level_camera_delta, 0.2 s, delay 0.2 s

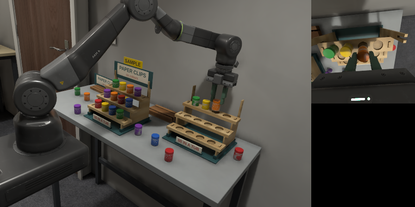R 286 346 926, 0 100 0, 78 0 -63, 32. Base. Camera 1358, 3 38 92, 100 -9 0

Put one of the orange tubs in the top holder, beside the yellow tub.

R506505506500500500497 B500500500
